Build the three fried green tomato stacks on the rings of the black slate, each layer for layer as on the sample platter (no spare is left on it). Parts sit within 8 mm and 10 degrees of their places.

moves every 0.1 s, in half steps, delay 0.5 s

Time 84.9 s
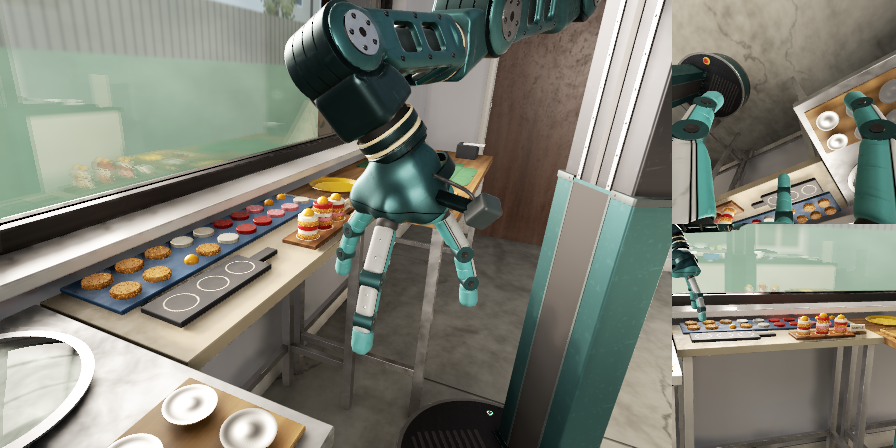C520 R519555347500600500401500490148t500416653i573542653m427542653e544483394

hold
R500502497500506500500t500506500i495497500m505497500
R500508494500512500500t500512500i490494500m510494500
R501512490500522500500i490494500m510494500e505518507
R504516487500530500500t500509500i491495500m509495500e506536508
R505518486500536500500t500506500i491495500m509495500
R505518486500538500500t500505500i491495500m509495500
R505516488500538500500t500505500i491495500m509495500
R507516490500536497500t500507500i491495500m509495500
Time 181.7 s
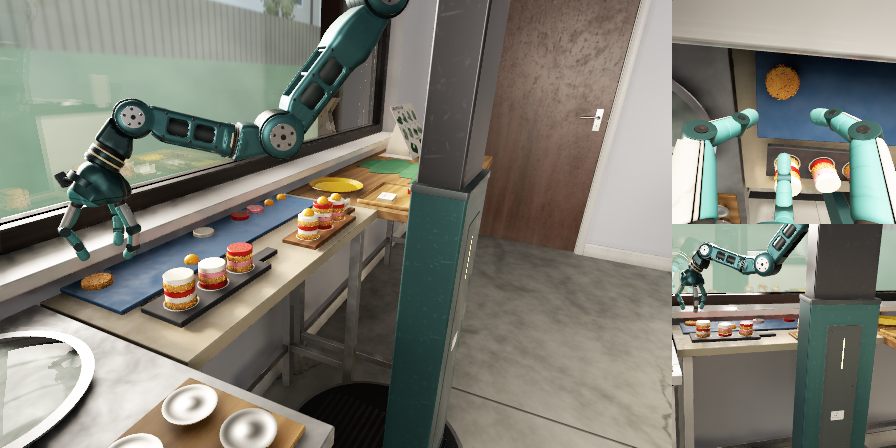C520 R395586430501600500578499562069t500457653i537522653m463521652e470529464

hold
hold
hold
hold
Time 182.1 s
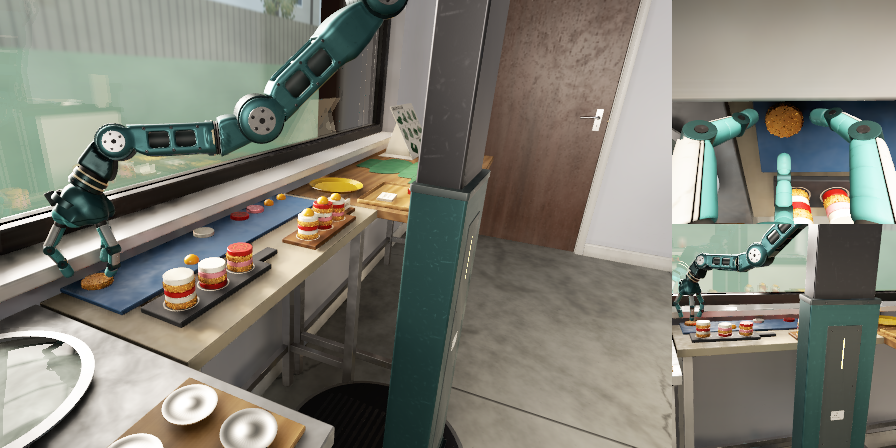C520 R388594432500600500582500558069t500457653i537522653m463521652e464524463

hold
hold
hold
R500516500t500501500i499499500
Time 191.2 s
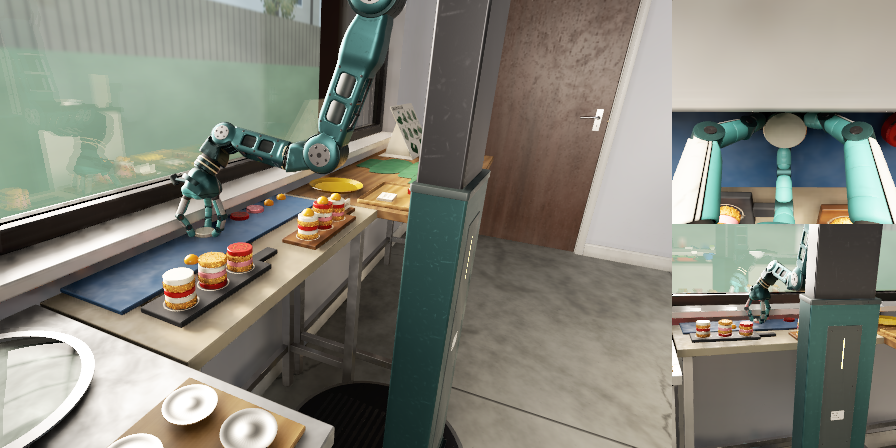C520 R420600502500600500582500558051t500466652i530518653m473516652e497545491

R523456486t500506498
R527464470499498499500
R530478452500496497500
R534484431501496499500
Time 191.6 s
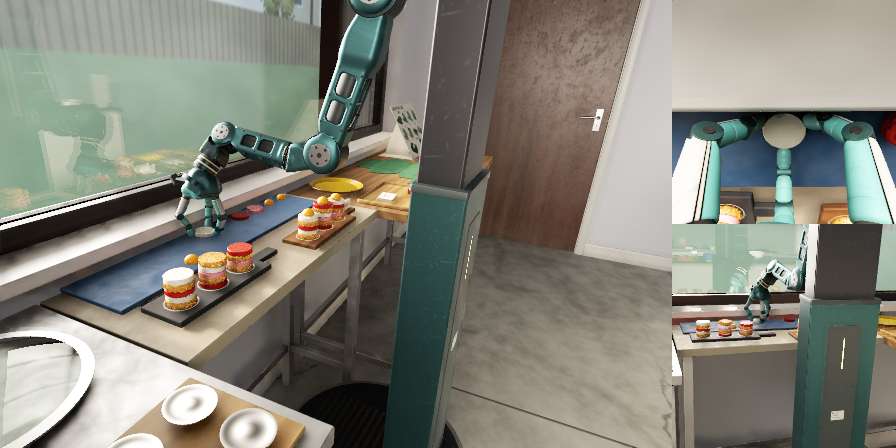C520 R420599501500600500582500558048t500467652i529517652m474515651e498545491

R542482417500496500500
R549480412500496500500
R552478412499494499500
R555478415
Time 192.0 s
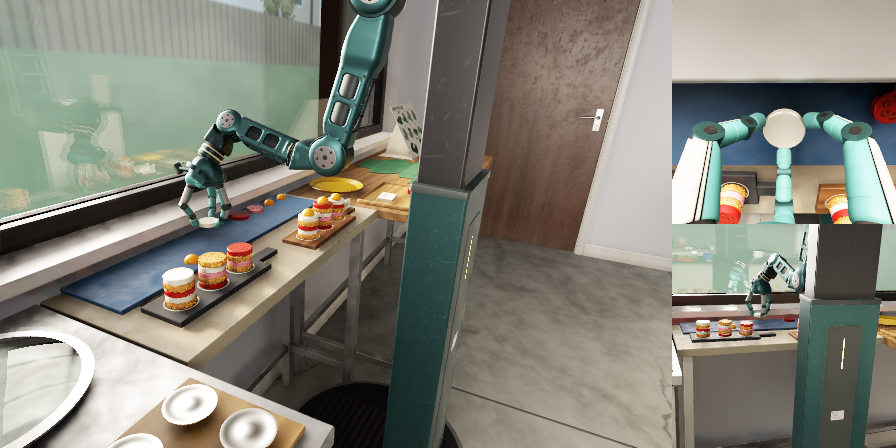C520 R425591497500600500581501558048t500467652i529517652m474515651e502546488

R558478417500496500500
R565480424500496500500
R568482430499494499500
R562490443
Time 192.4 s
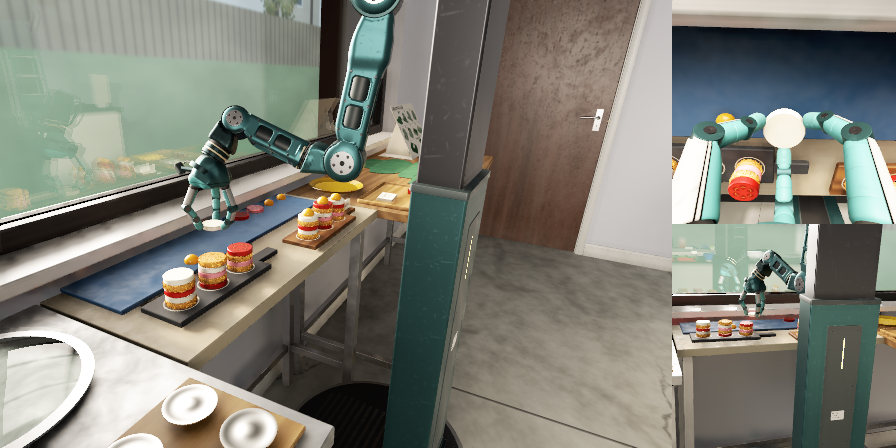C520 R433588480500600501579500561048t500467652i529517652m474515651e512548484

R547502456
R524518476
R508528491
R500528500
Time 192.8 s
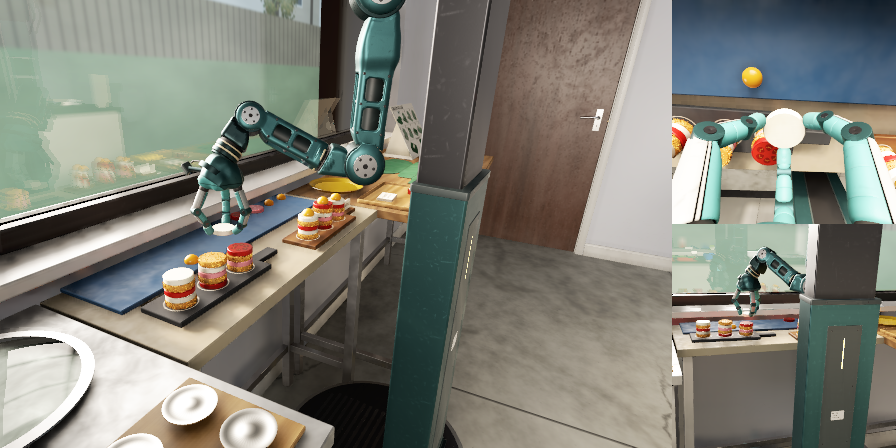C520 R446583464500600501577500563048t500467652i529517652m474515651e522548484

R500520500
R500510500
hold
hold
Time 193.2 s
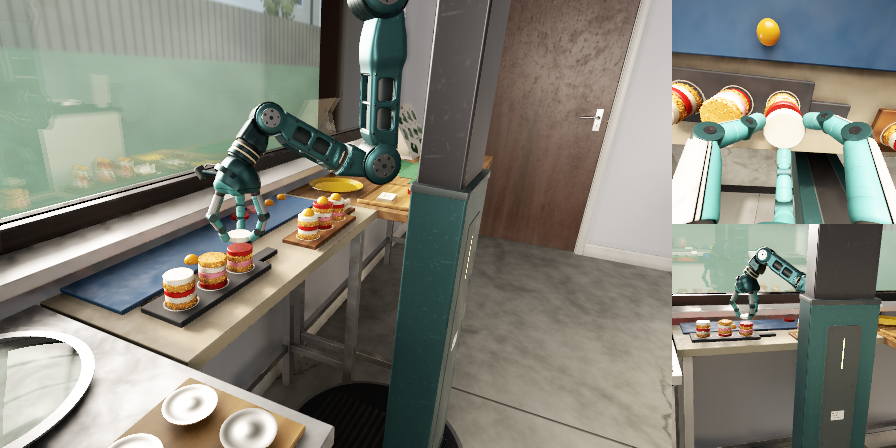C520 R454584456500600500576500564048t500467652i529517652m474515651e527548485

hold
Rt500503499i496498499m502498499
Rt500499500i499500500m501500500
R500500500500502500500i501500500m499501500
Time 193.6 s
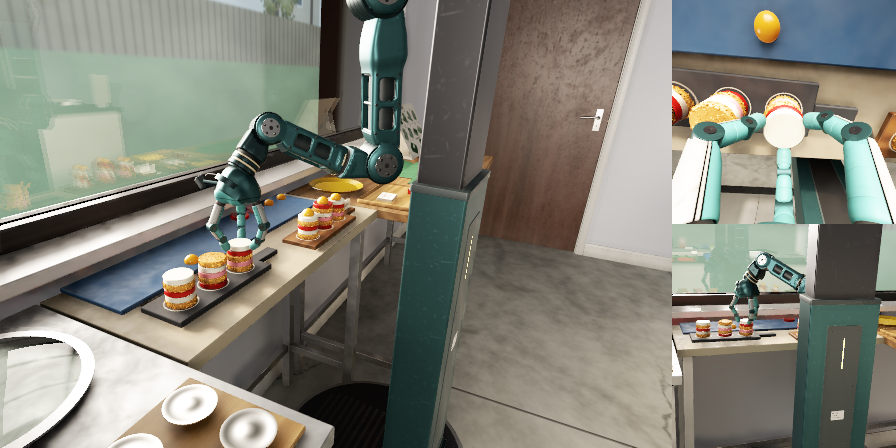C520 R454588456501600500576500565048t500467652i529517652m474515651e528548486

R500500500500504500500t500498500i502501500m498501500
R500496500t500498500i502501500m498501500
R499492501t500497500i502501500m497502500
R497478506t500493500i506503500m492505501
R497466516
R488468543m493504501
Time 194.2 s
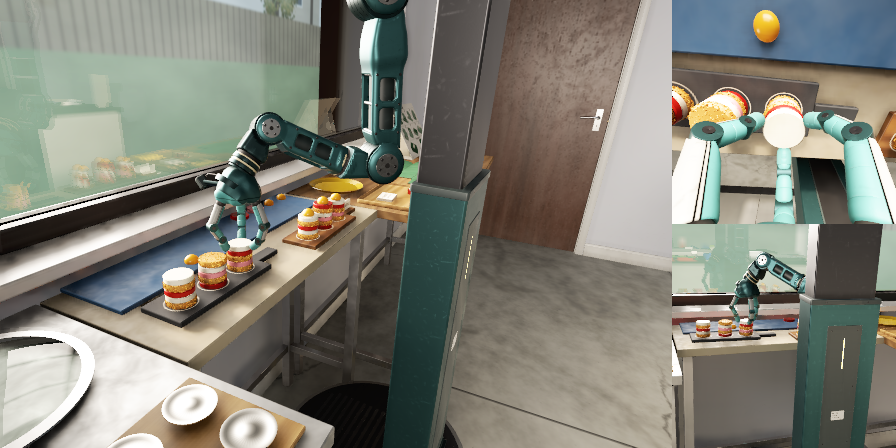C520 R454588456501600500577500563051t500465652i531518652m473516651e528548486

R483482573500502500500t500498500
R478498593
R476508602501504501500
R473514605
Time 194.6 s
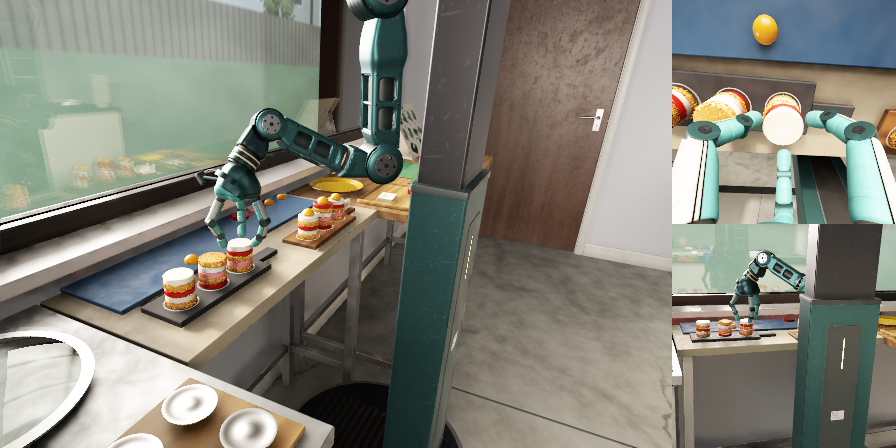C520 R453584457500600500578500563063t500459652i535520652m467519652e527548485

R475516603
R475516603501502499500
R475516603
R475516603500504500500
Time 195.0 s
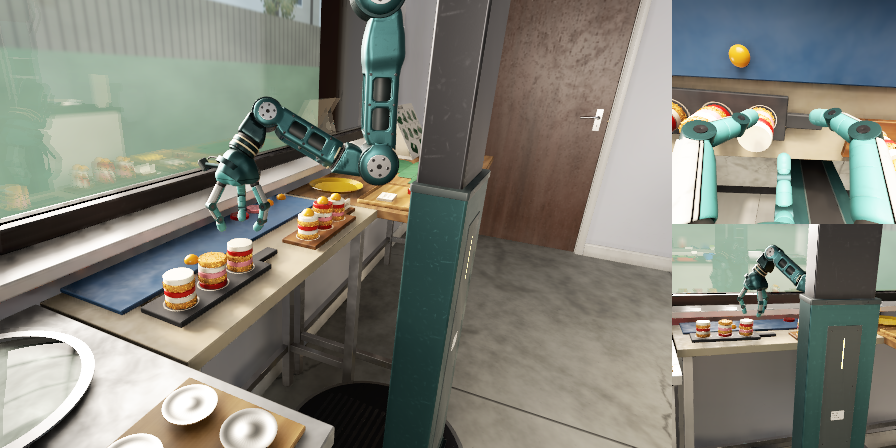C520 R449582474500600499579500562068t500457652i537521652m463521653e525548483

R475516603
R475514603
R475514603503502500500
R475516603
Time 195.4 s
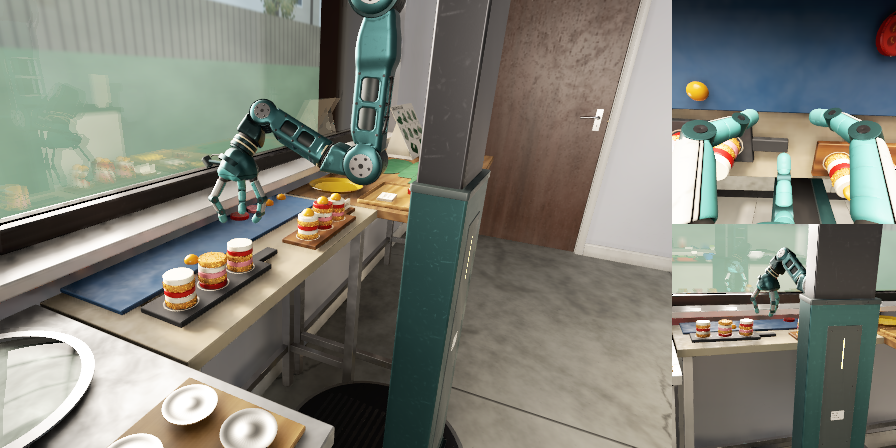C520 R445586496500600499579500561068t500457652i537521652m463521653e517548484

R476520599
R479522583501502501500
R487524563
R493516534
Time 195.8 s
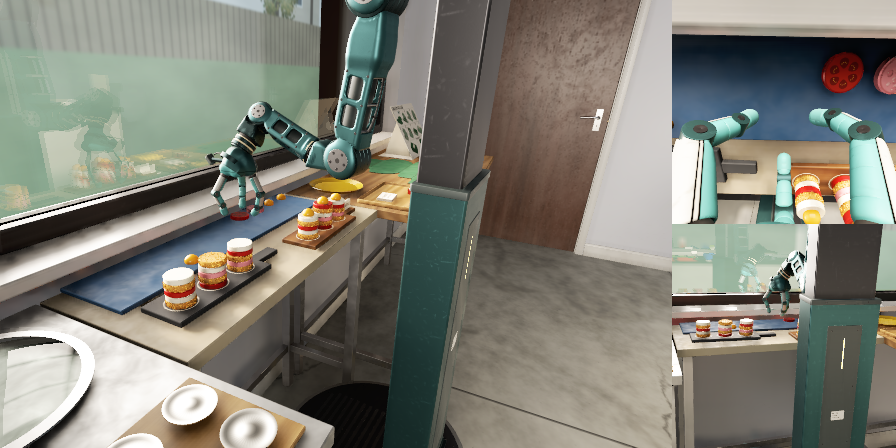C520 R440589517500600499580501559068t500457652i537521652m463521653e507547492

hold
hold
hold
hold
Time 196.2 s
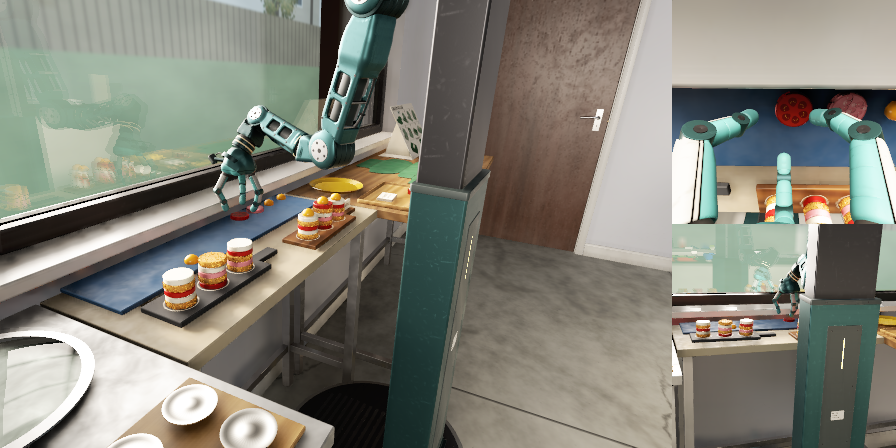C520 R436593535500600499581501558068t500457652i537521652m463521653e499544501

hold
R499514501
R499528499
R499532499
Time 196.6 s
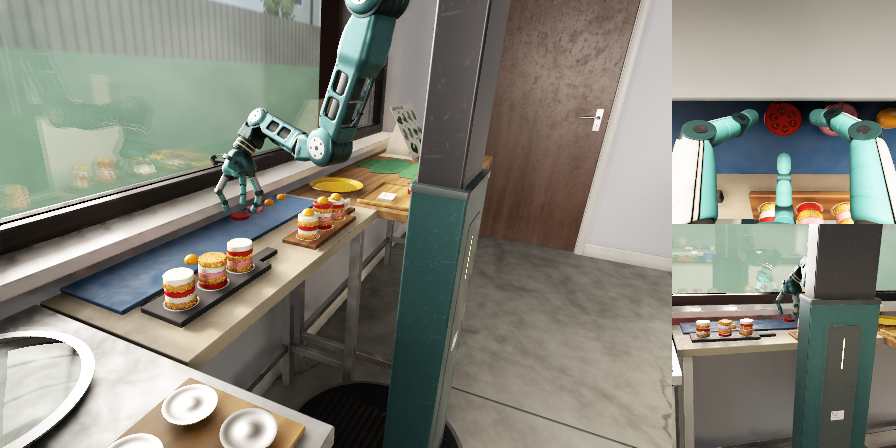C520 R436594536500600500581500558068t500457652i537521652m463521653e499543502

R500526500
R500514500
hold
R500500500
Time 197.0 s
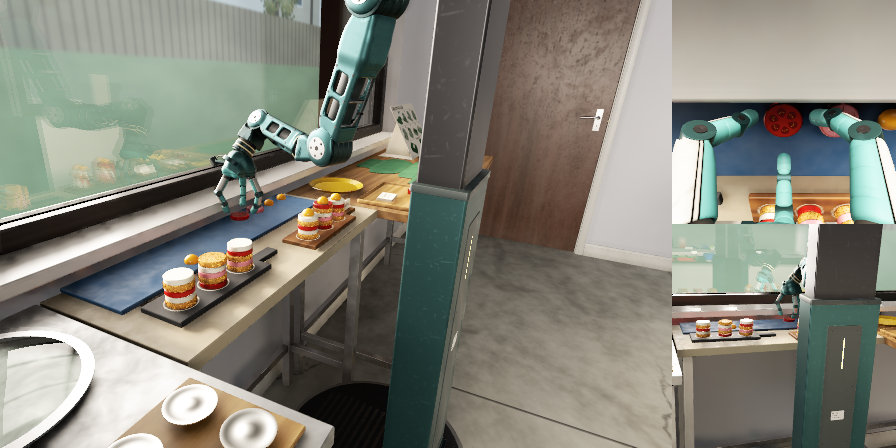C520 R435597536500600500581500558068t500457652i537521652m463521653e499543502

hold
Rt500503500i498499500m503499500
Rt500508500i493496500m507496500
Rt500512500i490494500m511494500
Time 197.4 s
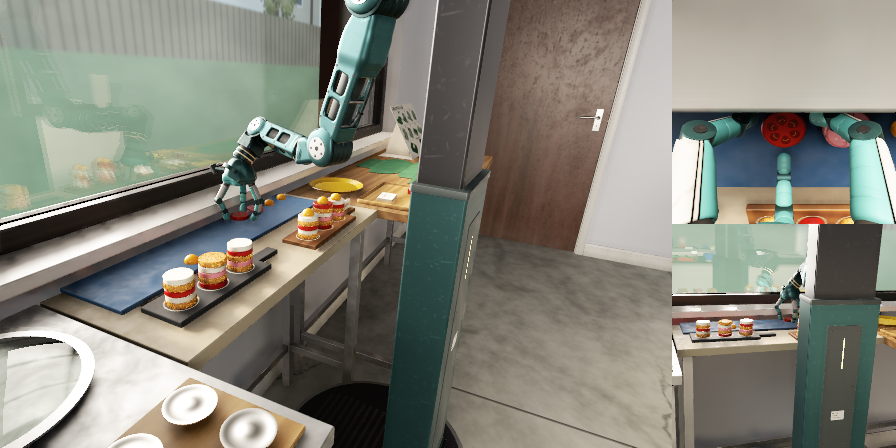C520 R435600536500600500581500558068t500457652i537521652m463521653e499543502

Rt500511500i490494500m510494500
Rt500503499i496498499m504498499
R500500500500502500500t500504498i493496497m505497498
Ri493496497
R499500501t500508498i490494497m506496498
R499498501i491495498
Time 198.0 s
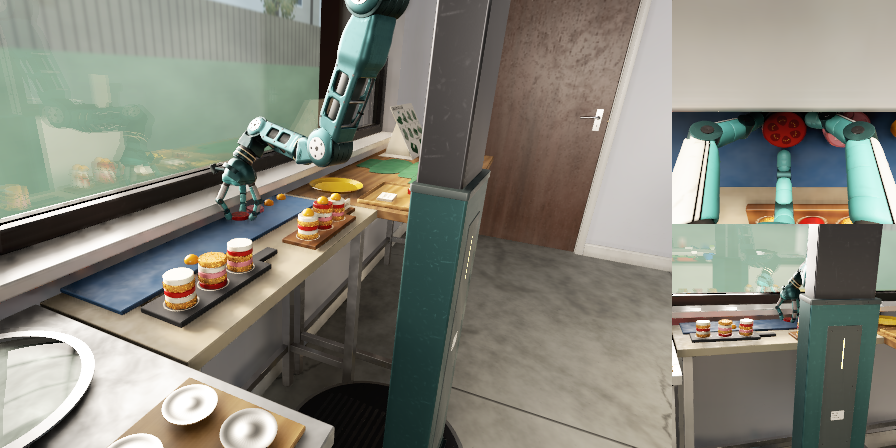C520 R435600536500600500581500558052t500466653i531518653m471516653e499543502

R503488500
R510476495
R518464492
R522456485499498499500
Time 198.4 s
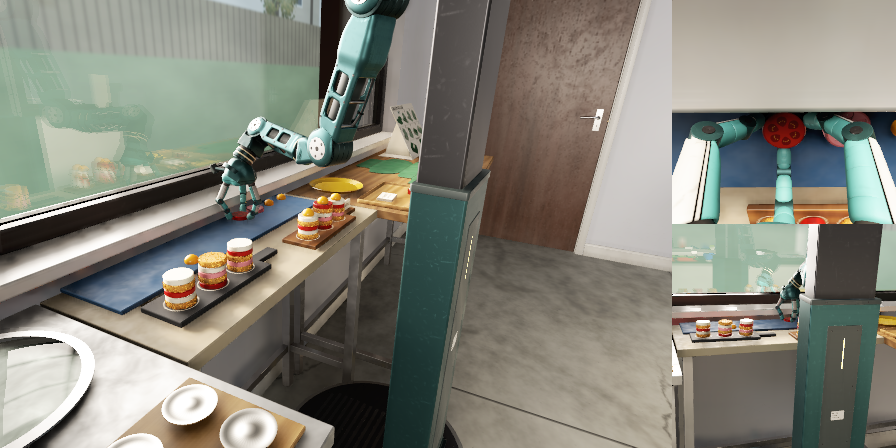C520 R435600536500600500582500558049t500466652i530517652m474515652e499543502

R514464464499496499500
R504480439500494500500
R496488411500492500500
R492484391500490500500
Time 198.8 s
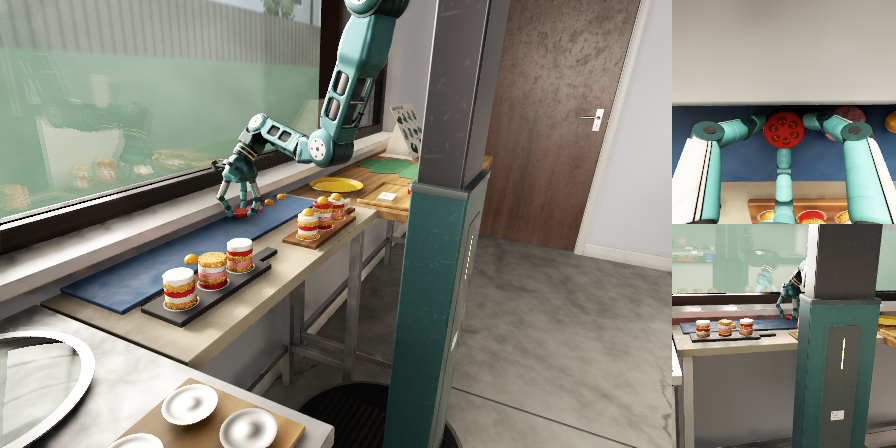C520 R437596535499600500582500558047t500467652i529517652m474515651e500544501

R493482381499490499500
R495484383499492499500
R496484384500492500500
R498482383500492500500
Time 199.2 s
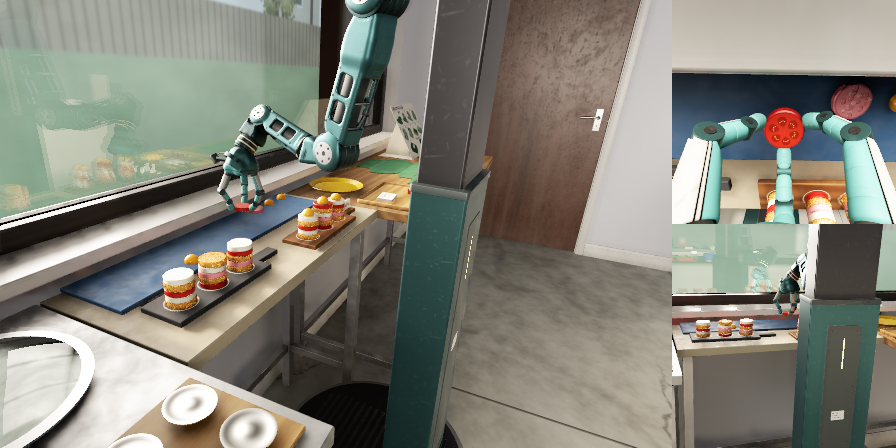C520 R438591524499600500579500561047t500468652i529516652m474515651e504546495

R498482383499492501500
R500482382497492500500
R503484382497490500500
R508484383499490499500
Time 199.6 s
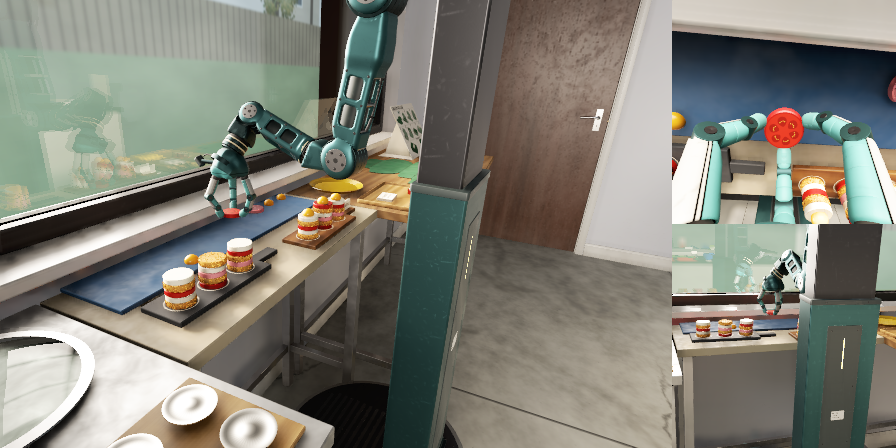C520 R437587500500600501575499566046t500468652i528516652m474515651e509547488

R512482385500492500500
R516482386499492501500
R525484385497492500500
R531486391497492500500
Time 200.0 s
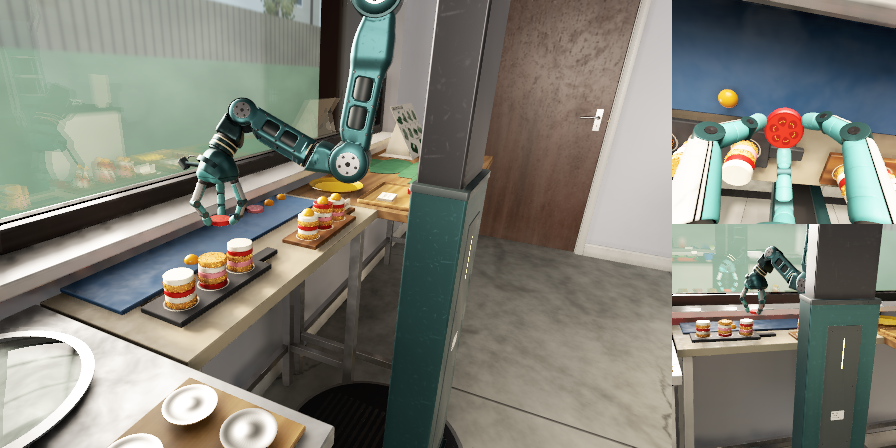C520 R436583476500600500571500570046t500468652i528516652m474515651e511548484

R530496406499492501500
R523506429
R513520461499498499500
R504526487
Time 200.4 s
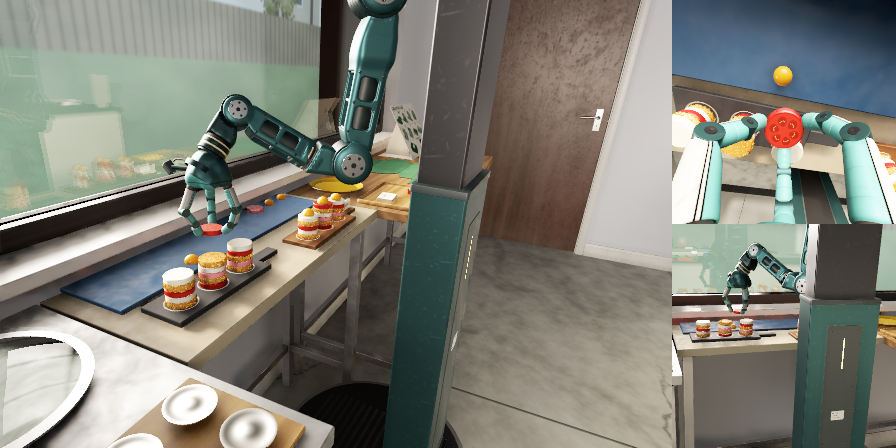C520 R440580452500600501567500574046t500468652i528516652m474515651e510548481

R500528500
R499520501i492497498
Ri492497498
R501502501i492497498
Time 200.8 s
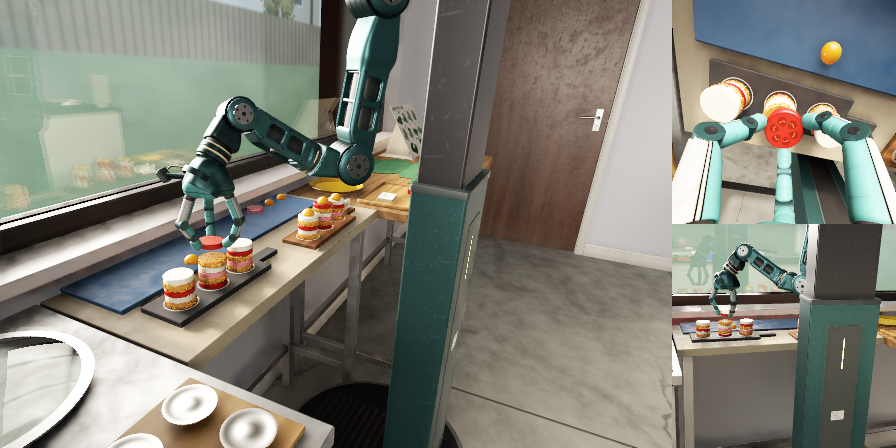C520 R444581437500600500564500577046t500468652i528516652m474515651e510547478

Ri492497498
Ri492497498
Rt500504499i494498498m504498499
R500500500500498500500t500501500i498499500m501499500
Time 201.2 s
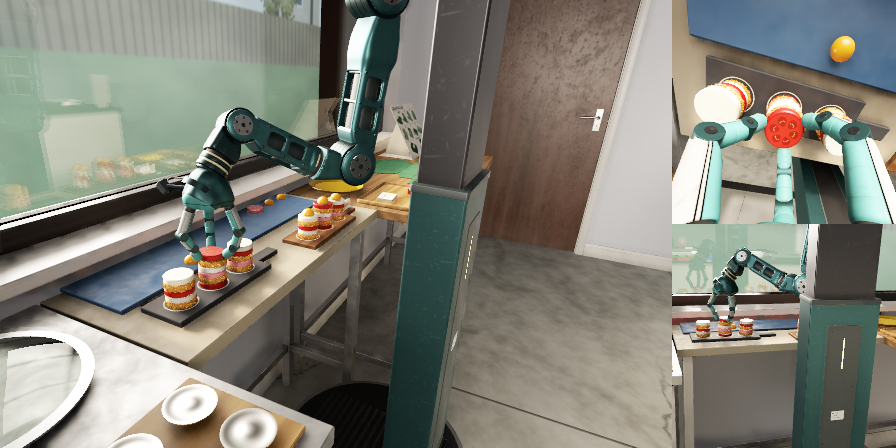C520 R444585437500600500564500577046t500469652i528516652m474515651e511548479

R500500500500496500500t500499500i501500500m499500500
Rt500499500i501501500m499501500
R500500500500498500500t500498500i502501500m498501500
R500498500t500498500i502501500m498501500
R499492501t500494500i505503500m494503500
R496476504500498500500t500492500i507504500m492505500
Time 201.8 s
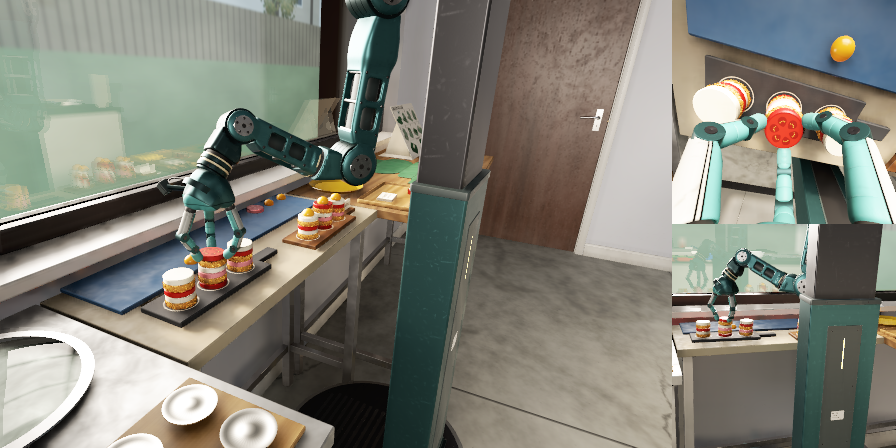C520 R444585437500600500563500577047t500468652i528516652m474515652e512548479

R489464512
R472460531500494500500t500496500m495503501
R455466554500490500500
R442486571500488500500t500499500
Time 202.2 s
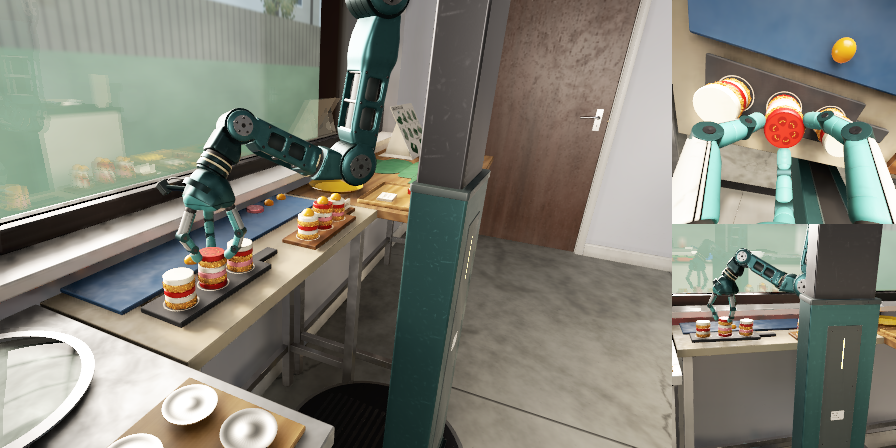C520 R444585437500600500562500578051t500465652i530518653m472516652e511548479

R436512577500488500500
R442544571500488500500
R451564558501488499500
R466570542501492501500
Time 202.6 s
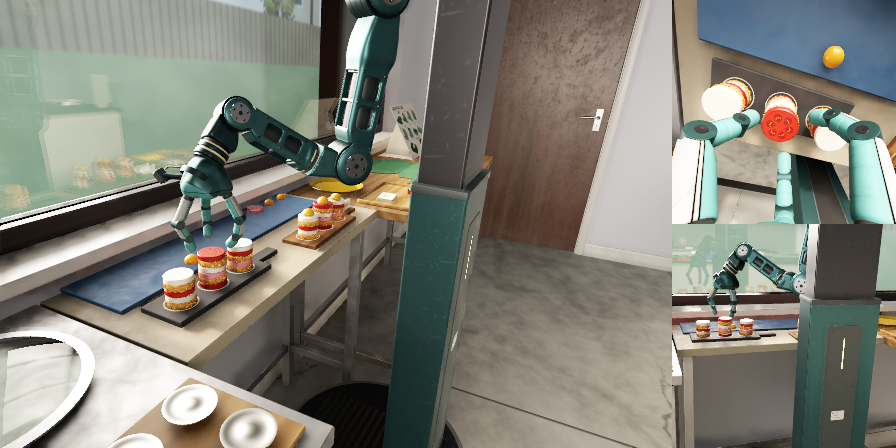C520 R441578441500600500560500580067t500458652i537521653m464521652e506547478

R477558525501494501500
R491536513
hold
hold
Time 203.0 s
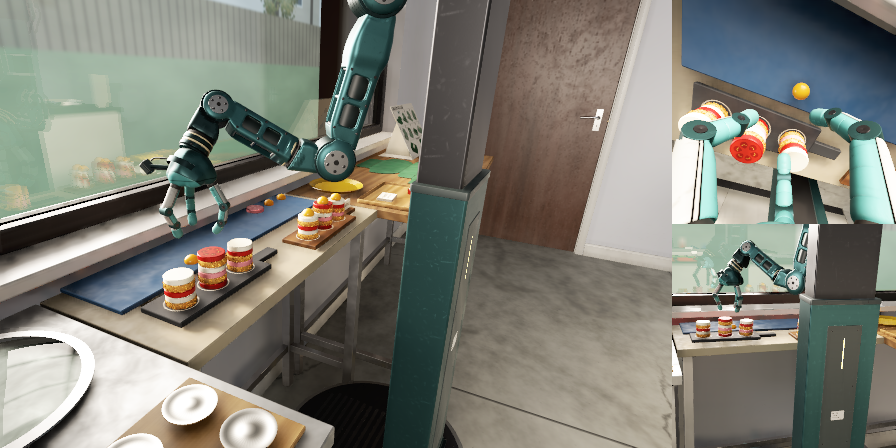C520 R429583456500600499553500585068t500457652i537521653m463521653e499546481

hold
hold
R500522500t500502500i497499500m503498500
R500540500t500508500i493496500m508495500
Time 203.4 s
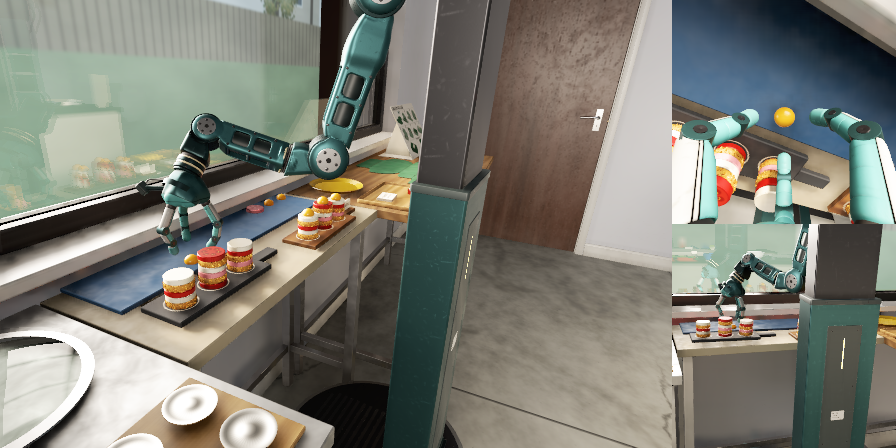C520 R425593461500600500549500587068t500457652i537521653m463521653e498545481

R501542501t500512500i489494500m510494500
R500528500t500502500i497498499m503498499
R500514500t500505499i492496498m508496498
Rt500503500i497498500m502499500
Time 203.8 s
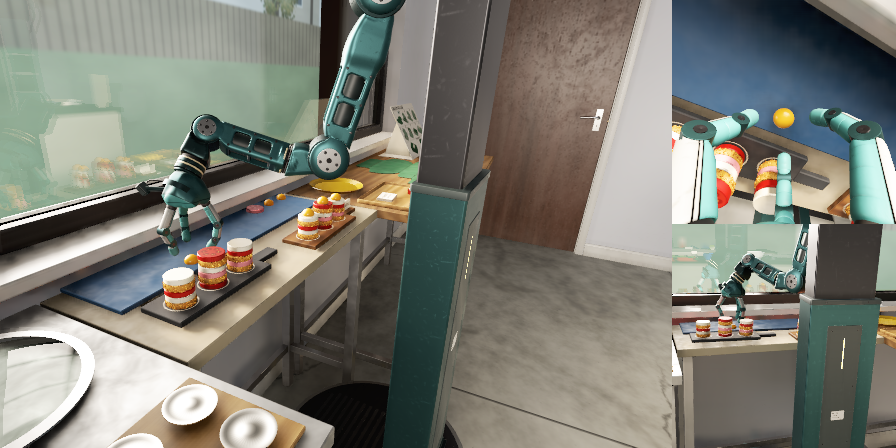C520 R425593461500600500550500587068t500457652i537521653m463521653e498545481

Ri496498499m504498499
Rt500500501i501500501m500500501
R500500500t500501500i499499500m502499500
Rt500502500i500500501m501500501
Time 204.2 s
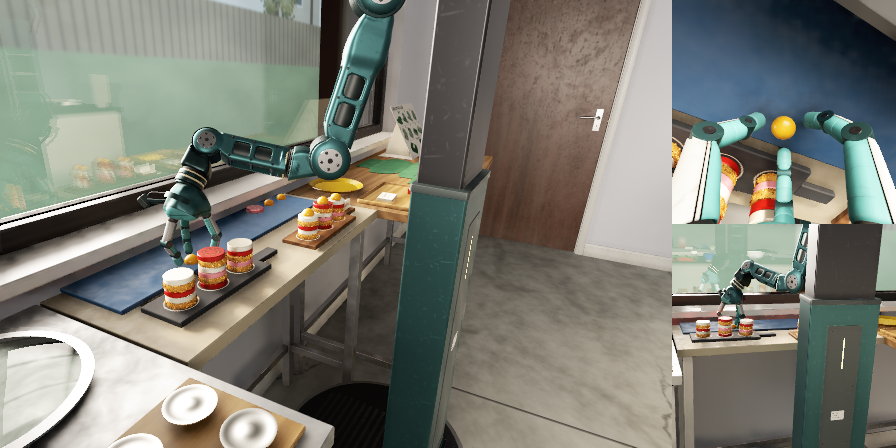C520 R425600461500600500550500587051t500465652i529517652m471517652e499546481

Rt500508500i494497500m506497500
Rt500512500i490494500m510494500
Rt500509500i493496500m507496500
Rt500503499i495497499m505497498
Rt500503499i495497498m505497498
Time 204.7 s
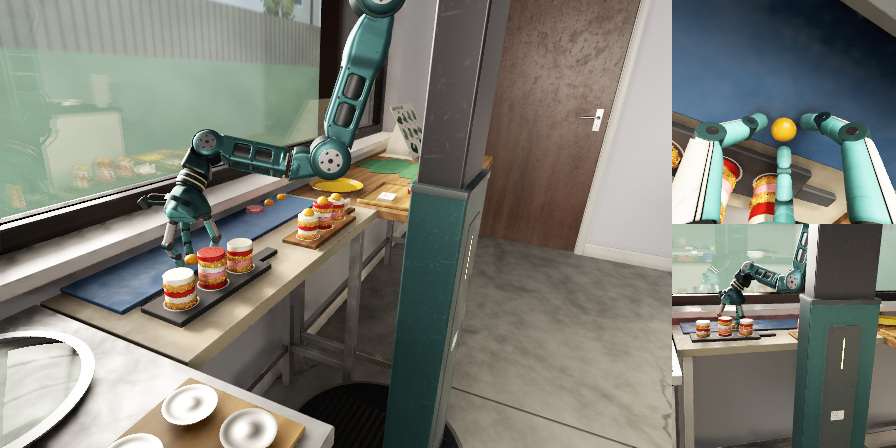C520 R425600461500600500550500587043t500469652i526515652m475514652e499546481

Rt500504498i494497498m506497498
R500498500m505497499
R501488499
R500476494t500503499i496497498m503498499
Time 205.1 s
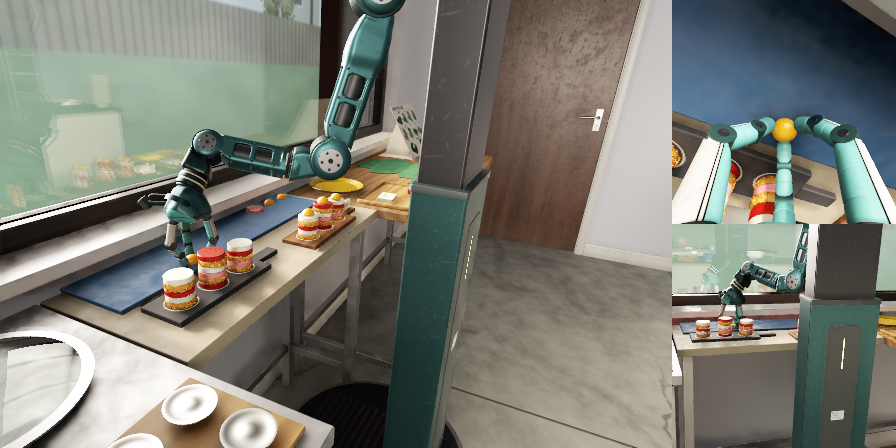C520 R425600461500600500550500587026t500479653i519511653m482510652e499546481

R497460479
R496448459
R495450428
R496456402
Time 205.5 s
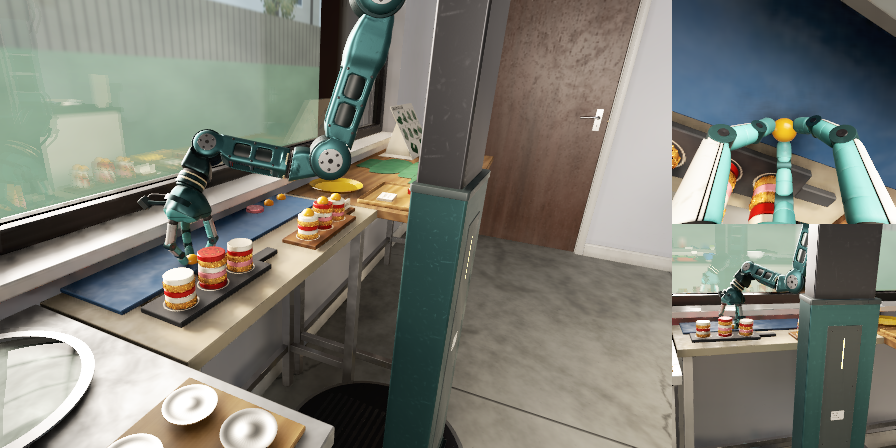C520 R425600461500600500550500587024t500479652i518510652m483510652e499546481

R496460387
R505462386
R525464394
R547466405
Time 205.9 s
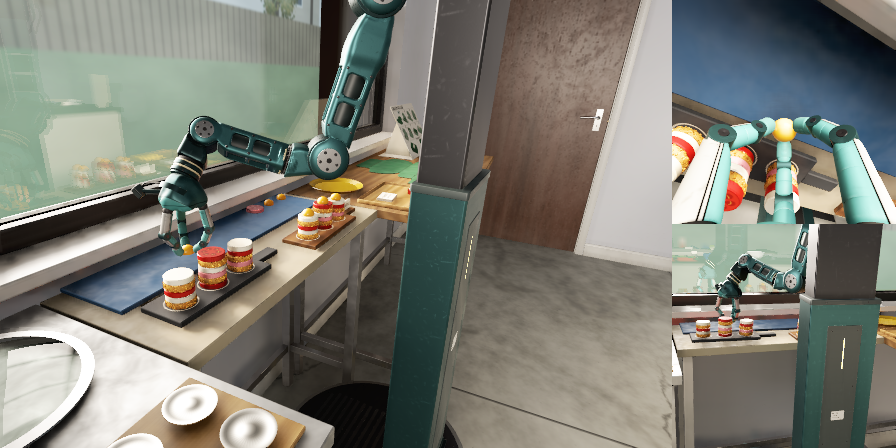C520 R424590453500600500550500587024t500479652i518510652m483510652e497545479

R555478423
R548496446
R528516472
R509528490i497497498m503497498
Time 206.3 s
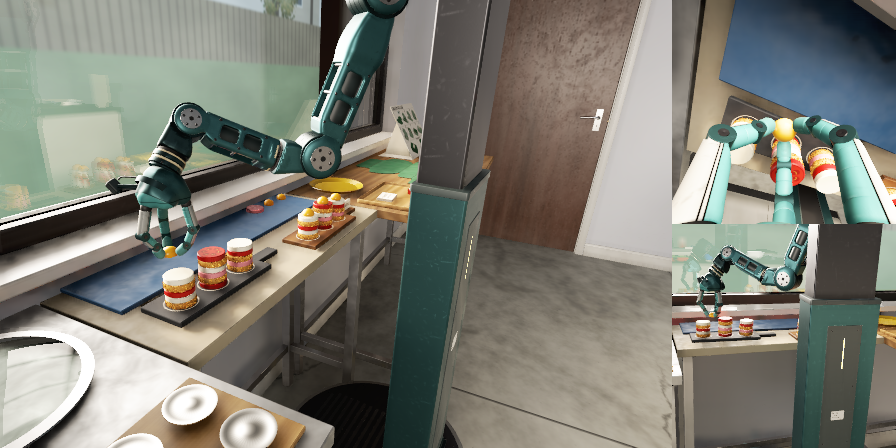C520 R425583430500600501550499587024t500479652i518510652m483510652e492543471

R500526500i497497498
R499518501i497497498m503497498
R500510500i497497499m503498499
Ri497496499
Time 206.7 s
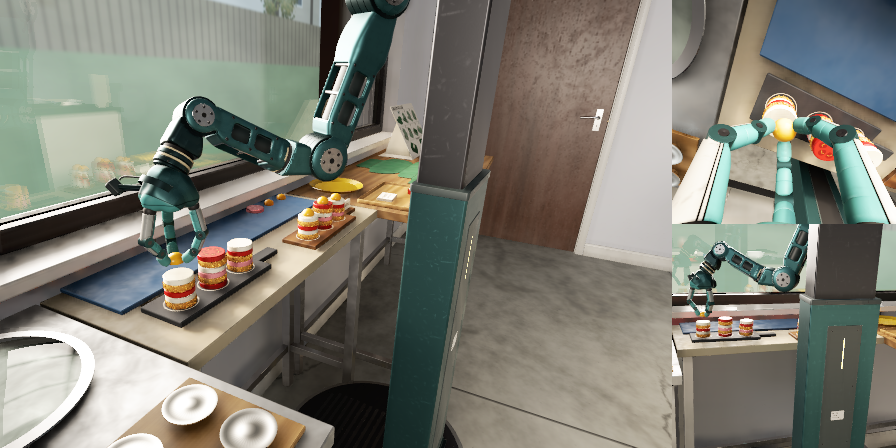C520 R434581418500600500550500587024t500479652i518510652m483510652e496543467

Ri497496499
Ri497496498
Rt500502499i497497499m502498499
Rt500501500i499499500m501499500
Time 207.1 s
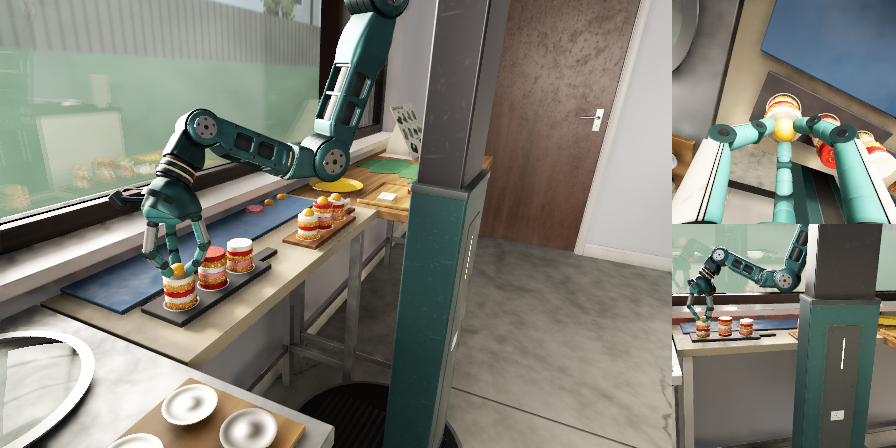C520 R434585418500600500550500587024t500479652i518510652m483510652e497543468

R500500500500502500500t500499500i501500500m499500500
Rt500499500i501501500m499501500
R500500500500502500500t500498500i502501500m498501500
R500498500500502500500t500497500i502501500m497501500
R500492503t500494500i505503500m494504500
R499476504t500493500i506503500m493504500
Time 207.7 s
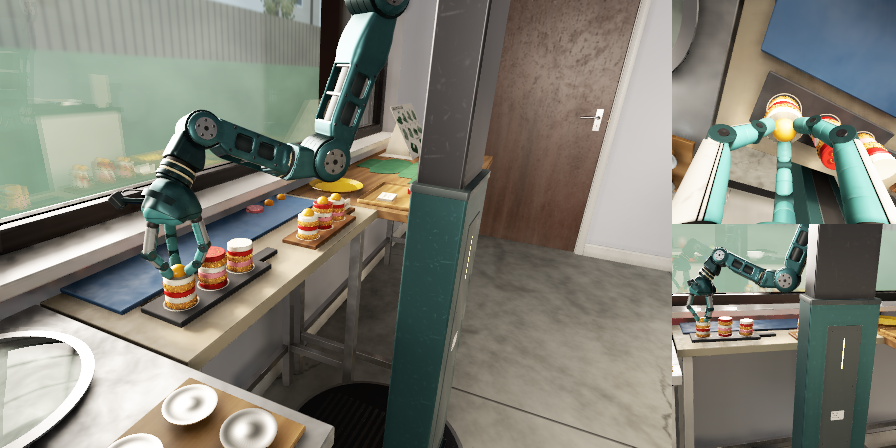C520 R434585418500600500550500587025t500479652i519511653m483510653e497543468

R499460510500502500500
R498450536500504500500
R495452565500508500500m498501500
R492474592500508500500
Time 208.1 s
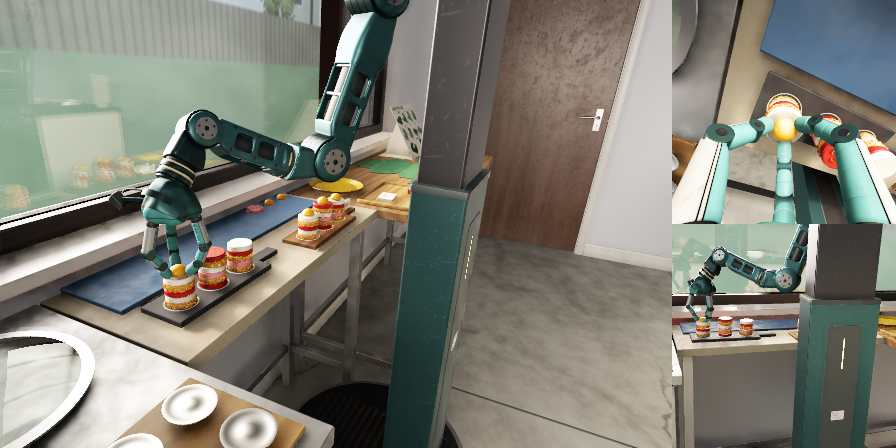C520 R434585418500600500551500586031t500476652i521512653m480512653e497544468

R493498607500508500500
R492512614501508499500
R492514614501510499500
R494512612501508499500
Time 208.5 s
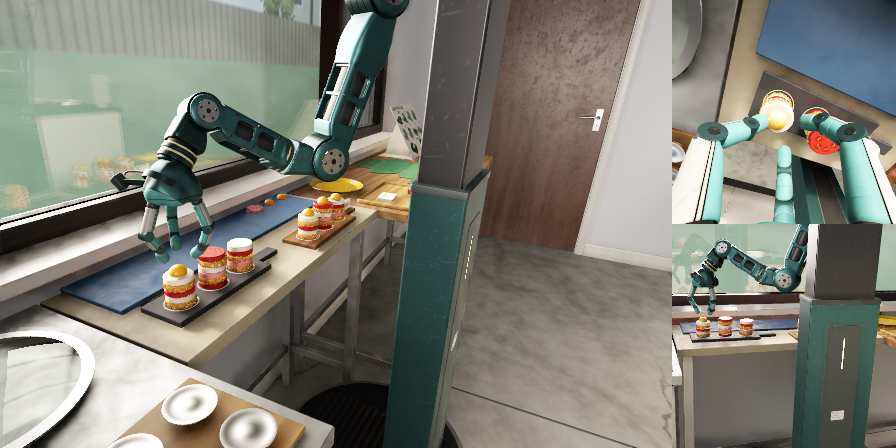C520 R434576424500600500553500584043t500470652i526515653m474515653e496544470

R496512612501508501500
R499512612501508501500
R504514613500510500500
R508512614501508499500
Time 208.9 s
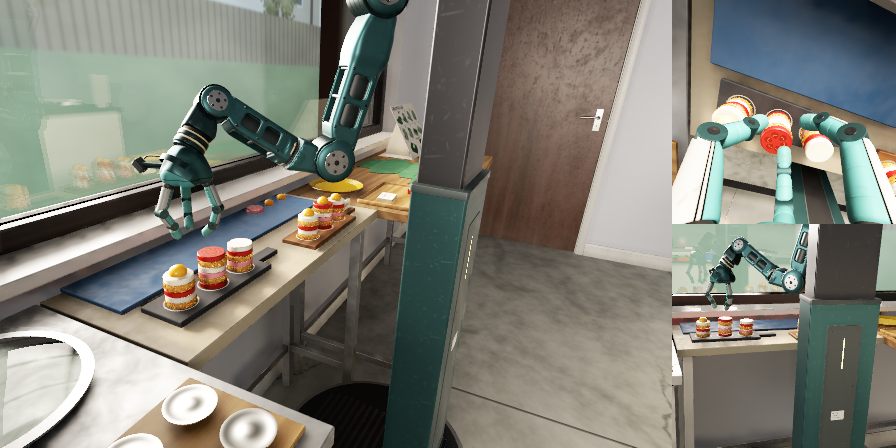C520 R433576447500600499559500581043t500470652i526515653m474515653e501546478

R512512613501508499500
R513514611503508500500
R515514612503510500500
R515512612503508500500
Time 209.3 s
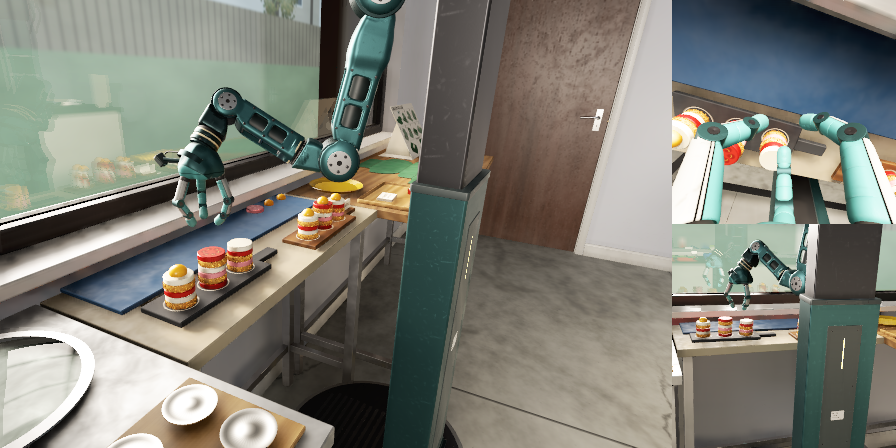C520 R433579470500600499563501577043t500470652i526515653m474515653e505547483

R518512612500508500500
R518512612500508500500
R519512611501510499500
R519512611501508499500
